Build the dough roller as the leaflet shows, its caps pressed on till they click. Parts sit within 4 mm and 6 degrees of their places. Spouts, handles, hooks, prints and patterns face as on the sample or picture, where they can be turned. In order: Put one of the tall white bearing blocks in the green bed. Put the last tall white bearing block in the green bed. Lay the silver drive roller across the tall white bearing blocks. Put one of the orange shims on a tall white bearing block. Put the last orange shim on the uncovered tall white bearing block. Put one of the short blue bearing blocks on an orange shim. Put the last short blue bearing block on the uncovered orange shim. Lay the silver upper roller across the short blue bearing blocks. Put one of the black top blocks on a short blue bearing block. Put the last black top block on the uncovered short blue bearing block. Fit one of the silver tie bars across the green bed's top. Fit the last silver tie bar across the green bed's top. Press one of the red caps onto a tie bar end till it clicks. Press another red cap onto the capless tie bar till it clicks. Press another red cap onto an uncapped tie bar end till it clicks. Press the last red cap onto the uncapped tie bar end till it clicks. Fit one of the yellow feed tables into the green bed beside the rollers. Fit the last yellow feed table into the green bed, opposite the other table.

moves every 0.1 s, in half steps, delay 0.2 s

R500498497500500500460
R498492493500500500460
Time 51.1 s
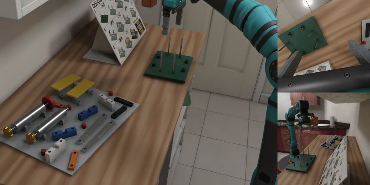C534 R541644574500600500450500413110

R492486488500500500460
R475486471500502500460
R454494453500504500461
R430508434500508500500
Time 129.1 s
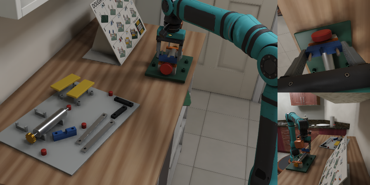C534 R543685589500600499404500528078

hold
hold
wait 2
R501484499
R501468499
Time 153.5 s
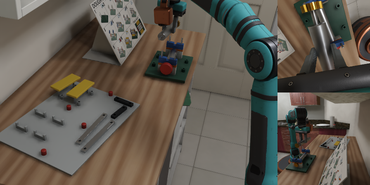C534 R545662606500600501592501461033

R519572518500490500500
R507550504
R503524497
hold
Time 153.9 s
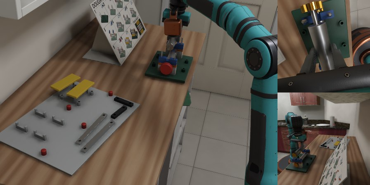C534 R549675611500600501596501471033

R500498497
hold
R500494497
hold
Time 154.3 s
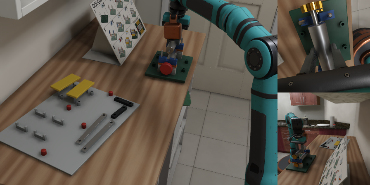C534 R549677611500600501596501471033

hold
hold
hold
R500492494
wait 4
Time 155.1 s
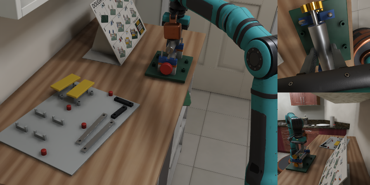C534 R549677611500600501596501471033

R501498496
R501504496
R501516496
R500524497
R500528497
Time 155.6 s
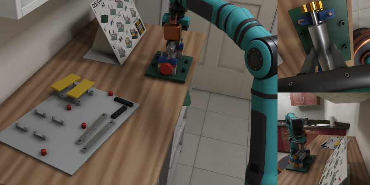C534 R549679611500600501596501471033

R501526499
R503520497
R503510497
R501502496
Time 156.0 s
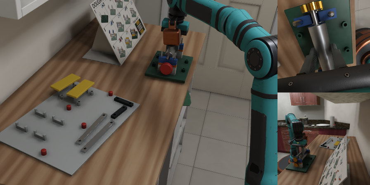C534 R549685611500600501596500471033

R500496497
R500494497
hold
hold
R500496497500498500510
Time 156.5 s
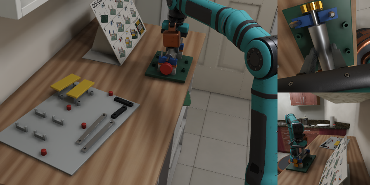C534 R549686611500600501596501471033

R500496497500498500506
hold
hold
R501492499500500500540
R503478497500500500540
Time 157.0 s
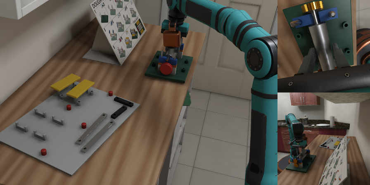C534 R549686611500600501596501472039

R498458490500502500537
R489438476
R472432453500504500500
R453442424500506500500
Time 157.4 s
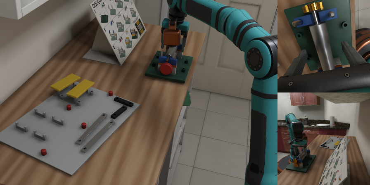C534 R549683611500600500596500471088

R437462400500510500500
R430484387500510500500
R428502383500510500500
R427514384500510500500
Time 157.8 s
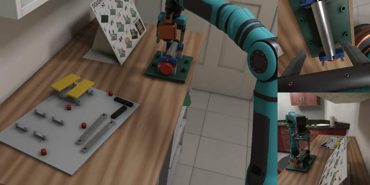C534 R541673598500600501594500467088

R427522384499512501500
R427526384499512501500
R430532384499512501500
R428536386499510501500
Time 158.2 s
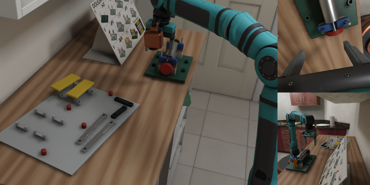C534 R528676578500600501592500461088

R430540387499510501500
R430544390499510501500
R430546390500512500500
R431550391500510500500
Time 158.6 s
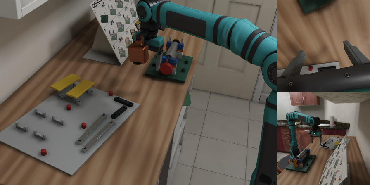C534 R516683559500600500589500455088

R433552396499510501500
R440556405499508501500
R453550424
R469542448
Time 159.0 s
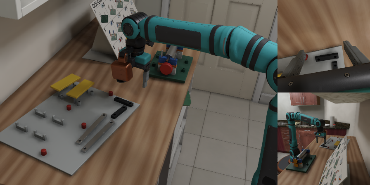C534 R505690543501600501587500450088

R483528471
R494514486
hold
hold
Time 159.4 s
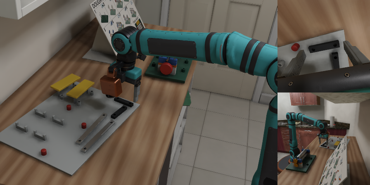C534 R498698532500600501585500448088

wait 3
R501498501
hold
hold
R503498500
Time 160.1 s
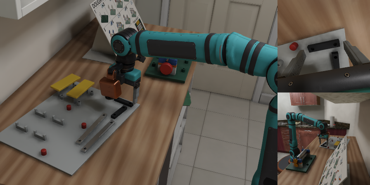C534 R498699532500600500585500448088

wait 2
R501506499
R501514499
R501518499
R501518499
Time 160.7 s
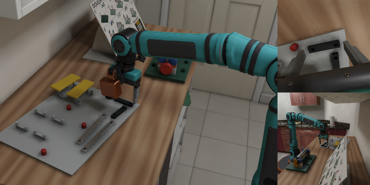C534 R498699532500600500585500448088

R501514499
R501510499
R501506499
R501504499500502500460
